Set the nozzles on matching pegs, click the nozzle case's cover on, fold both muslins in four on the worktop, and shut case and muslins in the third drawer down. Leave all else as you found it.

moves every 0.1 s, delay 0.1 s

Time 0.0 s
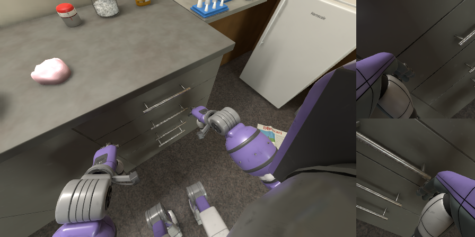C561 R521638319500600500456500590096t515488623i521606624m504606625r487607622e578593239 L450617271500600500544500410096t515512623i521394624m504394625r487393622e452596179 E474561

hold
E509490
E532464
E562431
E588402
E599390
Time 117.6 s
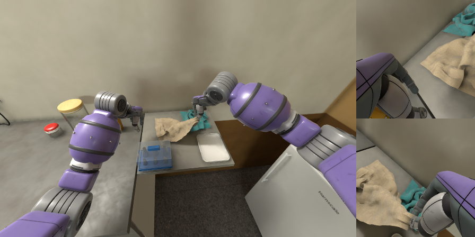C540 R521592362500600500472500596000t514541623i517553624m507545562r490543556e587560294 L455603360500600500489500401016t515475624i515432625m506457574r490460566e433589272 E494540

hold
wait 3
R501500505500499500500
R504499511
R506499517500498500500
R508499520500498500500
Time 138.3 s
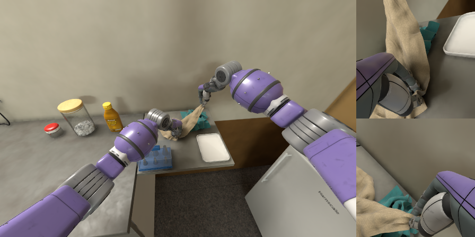C540 R530590386500600501463500593000t514541623i517553624m507545562r490543556e578554301 L497627365500600500451501413000t516454621i521441625m504445623r488446622e444582282 E494540

L499493500
L499488500
L500484500
L500480500m500505498
L500484500
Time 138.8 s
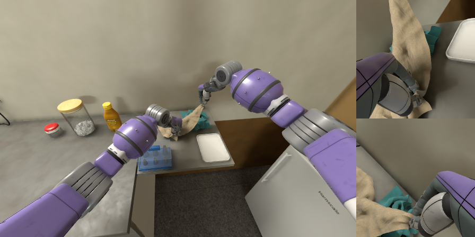C540 R530590386500600501463499593000t514541623i517553624m507545562r490543556e578554301 L497622365500600500451500413000t516454621i520441625m504445623r488446622e443581282 E494540

hold
L500499500i500520492
hold
hold
hold
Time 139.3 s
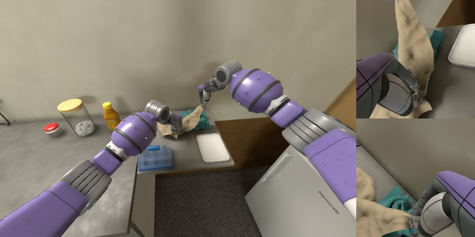C540 R530590386500600501463500593000t514541623i517553624m507545562r490543556e578554301 L497618365500600500451500413000t517454621i523441625m504445623r488446622e443580283 E494540

hold
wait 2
R499496498501500500500 L497494500501500500500
R497491495502500500500 L492487499502501500500e488497501
R496486492503499500500 L487479499503501500500
R494483491504499501500 L485475499503501500500
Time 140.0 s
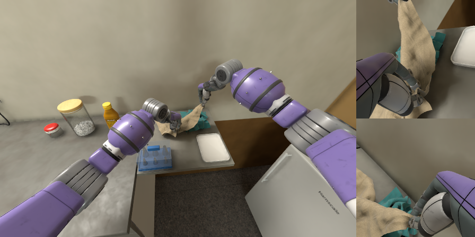C540 R529587384500600503463498593000t514541623i517553624m507545562r490543556e579553300 L495614365500600502450502413000t517454621i523442625m504446623r488446622e441579283 E494540

R494482490505499501500 L485473499503502501500t503475486
R495482490504499500500 L484474499503502501500
R495482490504498500500 L484474499503501500500
R495482491504499501500 L484474499503501500500
R494482491504499501500 L484472499503502501500
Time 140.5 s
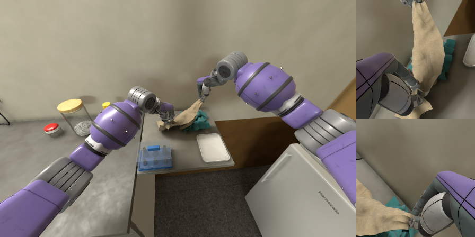C540 R526576379499599512460489591000t514541623i517553624m507545562r490543556e585552298 L485599364499600509448507415000t517454621i523441625m504446623r488446622e431576283 E494540

R494481491504499501500 L484472499503502501500r500501500
R495480492504500500500 L484473499503501501500
R495480492505500500500 L485472498503501500500
R495480492505499501500 L486473498503501500500
R496480492504499501500 L487472497504501501500
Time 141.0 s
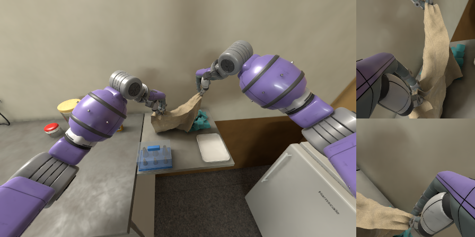C540 R524567375498598520460481590000t514541623i517553624m507545562r490543556e587550297 L478585364499599514446511417000t517454621i523441625m504446623r488447622e425572283 E494540

R496480493504500501500 L489471497505501501500
R496481493505501501500 L491471496505501501500
R496481493505500500500 L492470495505501501500
R495480493505500500500e503491500 L492469495506501501500m501505498
R495480493504500501500 L492470495506501501500
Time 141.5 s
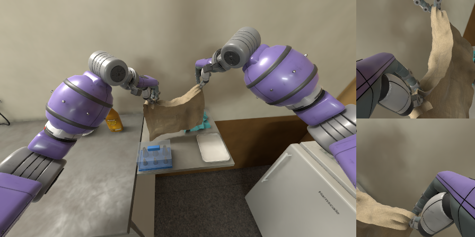C540 R521556372497596528460473587000t514541623i517553624m507545562r490543556e588548297 L473569362497597524444518419000t517454621i523441625m504446623r488447622e420567284 E494540

R495480493504500501500 L492470496506501501500
R495481493505500500500 L492471496505501501500
R495481493505500500500 L492471495505501501500
R495480493505500501500 L492470495505501501500
R496480493505500501500 L492470495506501501500
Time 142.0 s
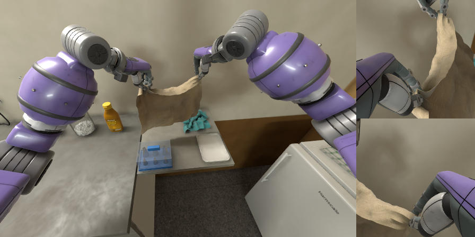C540 R518544368496592538460464584000t514541623i517552624m507545562r490543556e589544298 L468551360496594535442526423000t517454621i523441625m505446623r488447622e415560285 E494540

R496480493504500501500 L492470496506500501500
R495480492504500500500 L492470496505500501500
R495479493505500500500 L492469495506501501500
R495481493505500501500 L491471495506501501500
R496485494504500501500 L493477496504501501500
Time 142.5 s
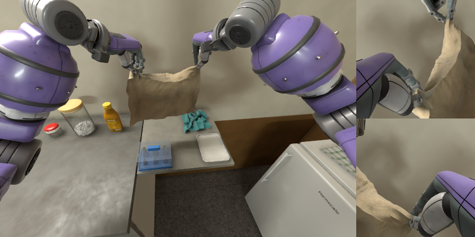C540 R516534365495589545461457581000t514541623i517552624m507545562r490543556e588541299 L464536358495590544441533427000t517453621i523441625m505446623r488447622e413555286 E494540

R498489496 L496484497503501501500
R500495499501500500500 L498493499
R500499500
hold
L500499500
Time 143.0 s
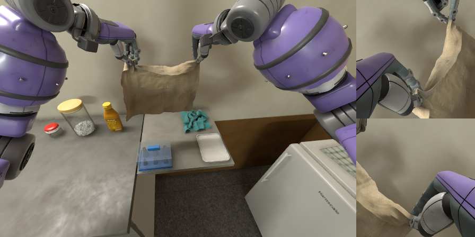C540 R515530363494588548461454580000t514541623i517552624m507545562r490543556e587540299 L462531357494588547440535428000t517453621i523441625m505446623r488447622e411551286 E494540

hold
hold
hold
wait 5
B500501500
B499503500
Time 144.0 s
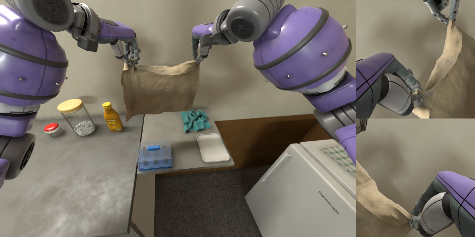C540 R515530363494588548461454580000t514541623i517552624m507545562r490543556e587540299 L462530357494588547440535428000t517453621i523441625m505446623r488447622e411551286 E494540

B498506500
B497509500
B496512500
L499500500 B495515500
B494518500
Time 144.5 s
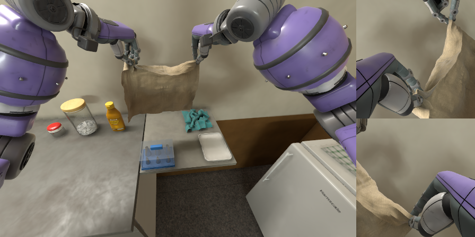C540 R515530363494588548461454580000t514541623i517552624m507545562r490543556e587540299 L462530357494588547440535428000t517453621i523441625m505446623r488447622e411551286 E494540

B494521500
B493523500
B492525500
B491527500
B491529500
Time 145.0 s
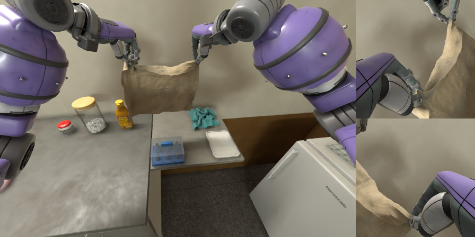C540 R515530363494588548461454580000t514541623i517552624m507545562r490543556e587540299 L462530357494588547440535428000t517453621i523441625m505446623r488447622e411551286 E494540

B490532501
B490534501
B489535500
B489536500
B488537500
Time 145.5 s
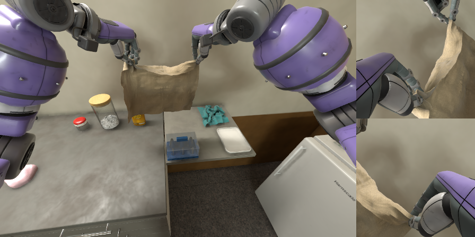C540 R515530363494588548461454580000t514541623i517552624m507545562r490543556e588540299 L462530357494588547440535428000t517453621i523441625m505446623r488447622e412551286 E494540

B488538500
B488539500
B488541500
B487540500
B487539500
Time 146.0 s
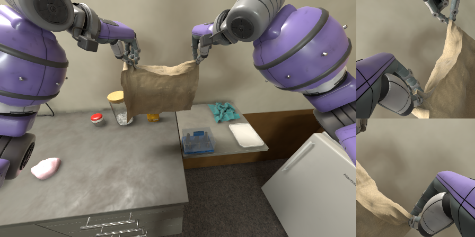C540 R515530363494588548461454580000t514541623i517552624m507545562r490543556e585540298 L462530357494588547440535428000t517453621i523441625m505446623r488447622e409551285 E494540

B488539501
B488540501
B488539500
B488539500
B488538500
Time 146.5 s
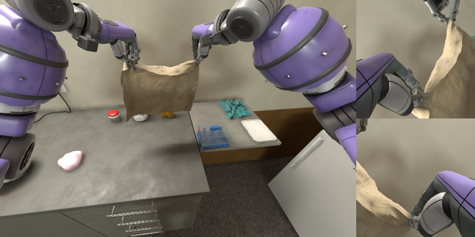C540 R515530363494588548461454580000t514541623i517552624m507545562r490543556e586540298 L462530357494588547440535428000t517453621i523441625m505446623r488447622e410551285 E494540

B488537500
B489534500
B490532500
B491530500
B491529500
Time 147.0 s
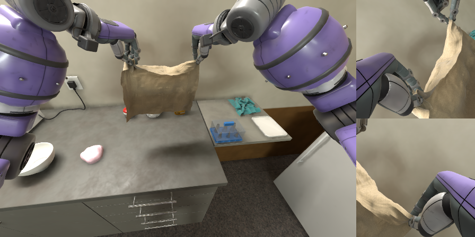C540 R515530363494588548461454580000t514541623i517552624m507545562r490543556e588540299 L462530357494588547440535428000t517453621i523441625m505446623r488447622e412551286 E494540

B492527500
B492524500
B493522501
B494520501
B495517500
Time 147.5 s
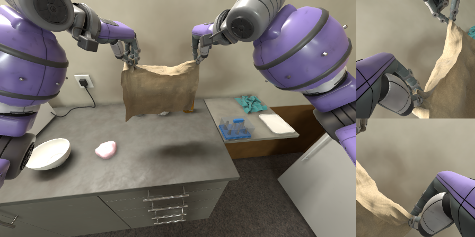C540 R515530363494588548461454580000t514541623i517552624m507545562r490543556e587540299 L462530357494588547440535428000t517453621i523441625m505446623r488447622e411551286 E494540

B495515500
B496512500
B497509500
B498505500
B499503500
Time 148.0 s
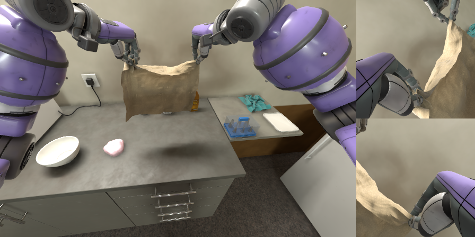C540 R515530363494588548461454580000t514541623i517552624m507545562r490543556e588540299 L462530357494588547440535428000t517453621i523441625m505446623r488447622e412551287 E494540

hold
hold
hold
hold
hold
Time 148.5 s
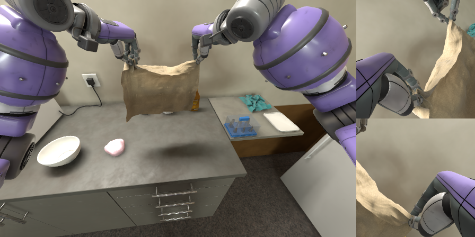C540 R515530363494588548461454580000t514541623i517552624m507545562r490543556e587540299 L462530357494588547440535428000t517453621i523441625m505446623r488447622e411551286 E494540

hold
E503507
E511527
E520549
E523559
E518546
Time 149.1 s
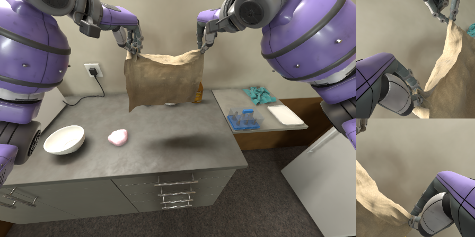C545 R520528364496588548464454581000t514541623i517552624m507545562r490543556e590538297 L467528359496588548437535430000t517453621i523441625m505446623r488447622e413549291 E496545

hold
hold
hold
hold
hold
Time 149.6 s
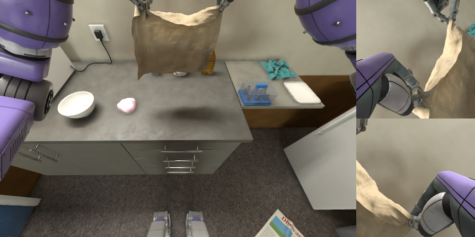C554 R528525365499588548469454583000t514541623i517552624m507545562r490543556e594535294 L475525364499588548433535435000t517453621i523441625m505446623r488447622e417546298 E500554

hold
R500504495499500500500 L500505495499500500500
R500510489498500500500 L500510489498500500500
R501515483497500500500 L500514483497500500500
R501517480497500500500 L501517479497500500500
R501519478496500500500 L501520478496500500500
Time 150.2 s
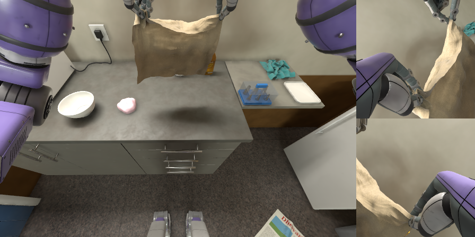C554 R529531358499589545469457585000t514541623i517552624m507545562r490543556e597537291 L475531357499589545433533433000t517453621i523441625m505446623r488447622e415550296 E500554

R501520478496500500500 L500520478496500500500
R501520478496500500500 L500520478496500500500
R501519478496500500500 L501520478495500500500
R500519478496500500500 L501520478495500500500
R501520478496500500500 L501519478496500500500
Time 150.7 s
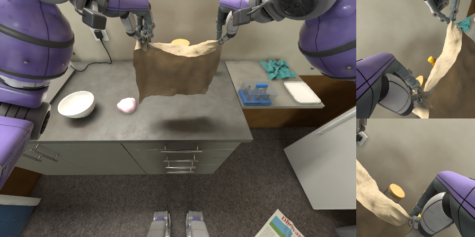C554 R529541347499592539469463587000t514541623i517552624m507545562r490543556e600541287 L475541346499592538433528431000t517453621i523441625m505446623r488447622e412556291 E500554

R501520478495500500500 L500519478496500500500
R501519478495500500500 L500519479496500500500
R500519479496500499500 L500519480496500500500
R501520481496500499500 L500520482496500500500
R501522488497500500500t506529485e507505491 L500521488497500500500
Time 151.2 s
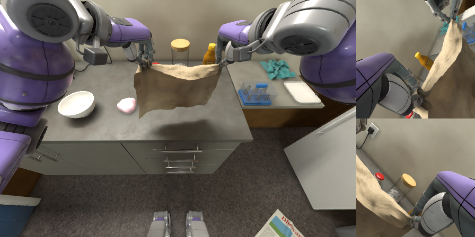C554 R529551335500595532469469590000t513542622i517552624m507545562r490543556e604545282 L475551334499595532433524429000t517453621i523441625m505446623r488447622e408562285 E500554

R501523495498500500500e505506491 L500523495498501500500
R500524504 L500524504
R499525510499500500500i506473484 L500526510499500500500
R500526514 L500527514
R500526516 L500526515
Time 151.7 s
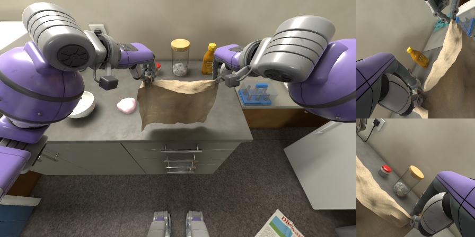C554 R530564335500596529469472591000t513542622i517552624m507545562r490543556e606549278 L475565335500596529433521429000t517453621i523441625m505446623r488447622e406568278 E500554

R500524517 L500523517
R499522519 L500522520
R499520522501500500500 L500521522501500500500
R500518523 L499519523
R500518523501500500500 L499518524
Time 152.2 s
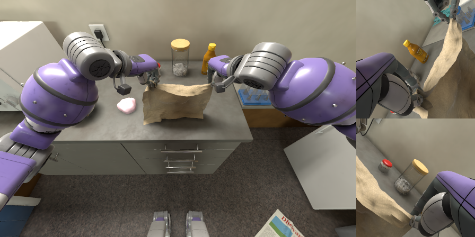C554 R529577347500596530469472591000t513542622i517552624m507545562r490543556e603556277 L475578346499596530433522429000t517453621i523441625m505446623r488447622e408574275 E500554

R499518523 L500518524501500500500
R500519524501500500500 L500518524
R500518524e493505505 L499518523501500500500
R500518524502500500500e492505505 L499518524
R499518524e490506506 L500518524501500500500
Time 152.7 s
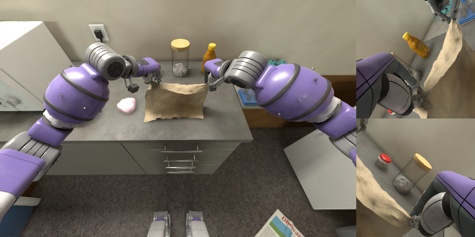C554 R529586359500595530469471590000t513542622i517552624m507545562r490543556e600559279 L475586358499595530433522429000t517453621i523441625m505446623r488447622e411575277 E500554

R499519524 L500518523
R500518524 L500518523502499500500
R500517523501500501500 L499517523
R500517523 L499518523501500500500
R499519524501500500500 L499519524
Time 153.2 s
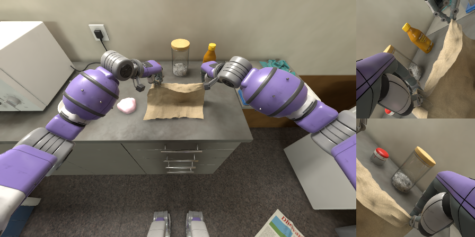C554 R529597373499595532469470590000t513542622i517552624m507545562r490543556e592563284 L475597372499595532433523429000t517453621i523441625m505446623r488447622e418576281 E500554

R499518524 L500518524501500500500
R500518524502500500500 L500518524
R500518523 L500518523501500500500
R500519523 L500518524
R500517522 L499517523502500500500
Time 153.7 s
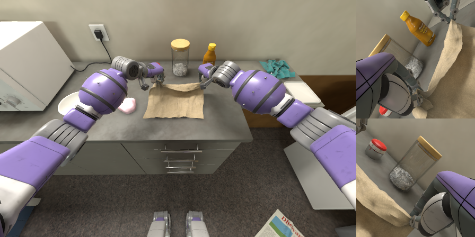C554 R529607386499594533468468589000t513542622i517552624m507545562r490543556e583565289 L475607385499594533433524430000t517453621i523441625m505446623r488447622e426574287 E500554

R499513518 L499513518
R499509513501501500500 L500510512
R500504506 L500504506
hold
hold
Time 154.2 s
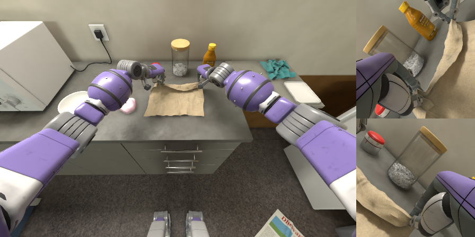C554 R528612392499594534469468589000t513542622i517552624m507545562r490543556e578566291 L474611391499594534433525430000t517453621i523441625m505446623r488447622e430573290 E500554

hold
hold
R500497497 L499497496
R501493493 L499493493
R501489489e513496496 L498489489
R501486487 L498487486
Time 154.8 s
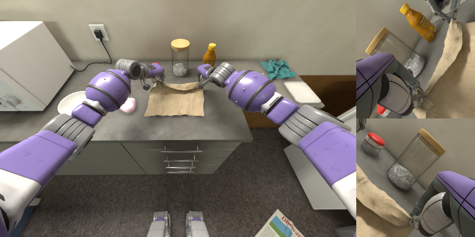C554 R529610390499594534469468589000t513542622i517552624m507545562r490543556e579566291 L474609389499594534433525430000t517453621i523441625m505446623r488447622e429573289 E500554

R500486486 L497487485
R500489484 L497488485
R500493482 L497492483
R500495481 L498495481
R500497479 L498497479
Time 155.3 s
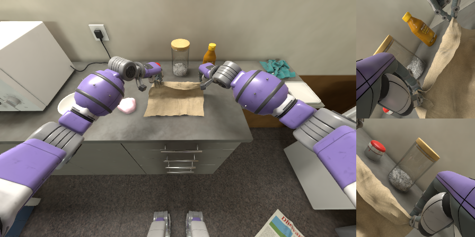C554 R529604381499594534469467589000t513542622i517552624m507545562r490543556e586565287 L472604380499594534433525430000t517453621i523441625m505446623r488447622e422575284 E500554

R500498480 L497498480
R499501480 L497501481
R499503481 L497503481
R499506481 L498506480
R500507482 L498507481
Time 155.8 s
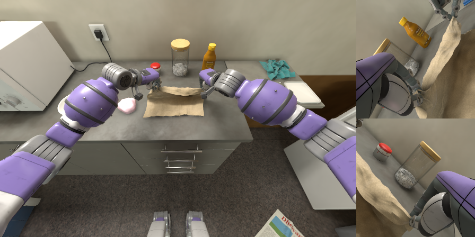C554 R528604370499594534469467589000t513542622i517552624m507545562r490543556e592567281 L471604369499594535433525430000t517453621i523441625m505446624r488447622e416579276 E500554

R499508481 L499508481t502475486
R499508481 L499508482
R500510483 L499510483
R500512484e505503491 L499512484
R499510488 L499510488
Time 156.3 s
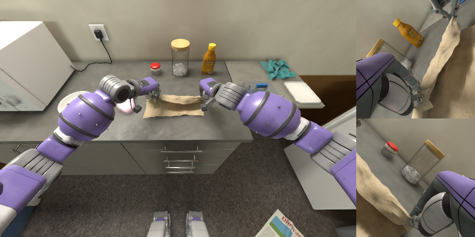C554 R528609359499594534469467589000t513542622i517552624m507545562r490543556e595571274 L471609358499594534433525430000t517453621i523441625m505446624r488447622e411583267 E500554

R500507492 L499507492m500506497
R500505496 L499504496
hold
R500500500 L500500500
hold
L500501500499500500500
R500500500497500500500 L499501499497500500500
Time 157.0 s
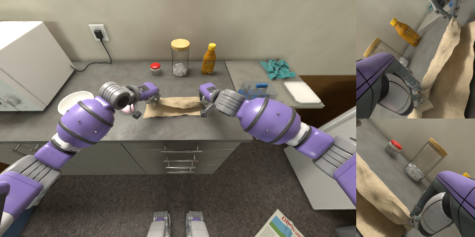C554 R528611357499594534469468589000t513542622i517552624m507545562r490543556e596572273 L471611356499594534433525430000t517453621i523441625m504446624r488447622e410583265 E500554

R500500499494500500500 L499500499494500500500t502474486
R500501498490500500500 L499500498490500500500
R500502498487500500500 L499501498487500500500
R500501498486500500500 L499501497486500500500i497521491
R500501497486500499500 L499501497486500499500
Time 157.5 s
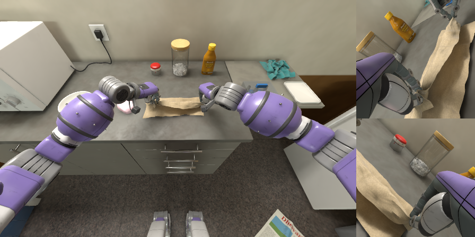C554 R528612356499598521469480593000t513542622i517552624m507545562r490543556e595569276 L470612355500598521433515427000t517453622i523441625m504446624r488447622e411581269 E500554

R501501497486500499500 L498502498486500500500
R500501497486500500500 L498502498486500500500i492518492
R500501498486500500500 L499501498486500500500i491517493
R501502498487500500500 L499501498487500500500
R501502498488500500500i506472484 L498503498488500500500i496520491
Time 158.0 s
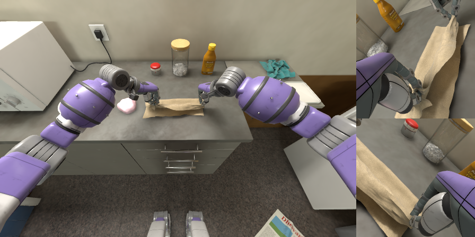C554 R528613353500600495469504595000t513543622i517552624m507545562r490543556e592565283 L470613352500600495433496426000t515450621i524442625m504445624r488447622e414577276 E500554

R501504498490500499500 L498505498490500500500r500501500
R500507500493500499500 L498507499494500500500
R500510500t506529485 L499509499
R501510500502500500500 L500511500502500500500
R501510501506500500500e505503494 L500511501506499501500
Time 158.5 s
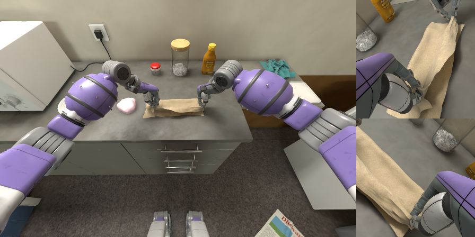C554 R527616352500598480469519593000t513542622i517552624m507545562r490543556e588564286 L469615351501598480433486427000t516450621i524441626m504444624r488448622e417576280 E500554

R500510502510500500500 L501510501510499501500
R500509502512500500500 L502509502512500500500
R500507501511500500500 L502507501511500500500
R500505501509500500500 L501504501508500500500
L501502501504500500500
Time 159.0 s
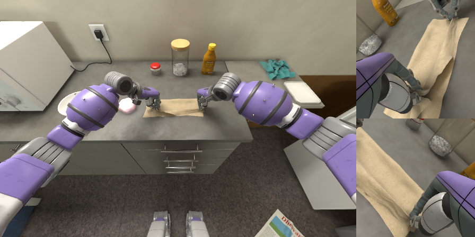C554 R527620353500600496468504595000t513542623i517552624m507545562r490543556e591567282 L470620352500600496433497426000t516450621i524441626m504444624r488448622e415580274 E500554

hold
hold
hold
R500502500 L500502499
R500504500 L499504500
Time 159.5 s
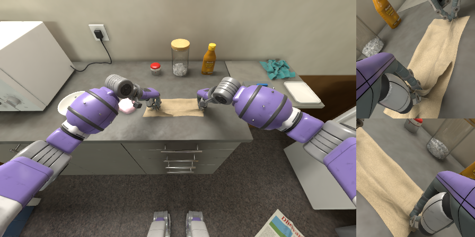C554 R527621354500600500469500595000t513542623i517552624m507545562r490543556e591568281 L470621353500600500433500426000t516450621i524441626m504444624r488448622e415580273 E500554

R500504499500503500500t505521490i504479489m500500502r500499502 L499504499500503500500t502486493i496516494m500505498r500498500
R500502498500506500500t503506498i501494498m499499507r500499505 L498502499500505500500t500502500i497507497m500501499r500495500
R500502498500506500500t502492501i499507501m499500507r500498509 L497501499500506500500t500518504i498497500m500494501r500490500
R500501498500506500500t502493502i499507502m499499509r500498508 L497501499500506500500t500516504i498501499m501497501r500495500
R500500499500507500500t503489501i498511501r500499505 L497500499500507500500t500521503i499495500m500492501r500492500
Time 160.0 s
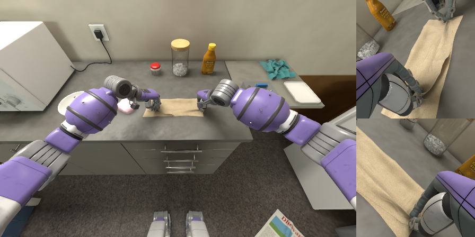C554 R527622353500600500476500597000t514539623i517555624m506544569r490541562e591570280 L470622352501600500428500431003t515459623i522440625m504441625r488441622e414580273 E500554

R500500498500507500500t501492501i499506500m500499504r500500502 L497500498500507500500t500507501i499498500m500498501r500498500
R499500498500506500500t500493500i499506500r500500501 L497500499500506500500t500508500i500491500m500494500r500493500
R499500498500506500500i500503500 L498500499500506500500t500502500i500495500m500499500r500498500
R500500499500506500500t500495500i500503500 L498500499500506500500t500509500i500490500m500493500r500493500
R500500499500506500500i500503500 L497500499500506500500t500505500i500498500m500498500r500498500
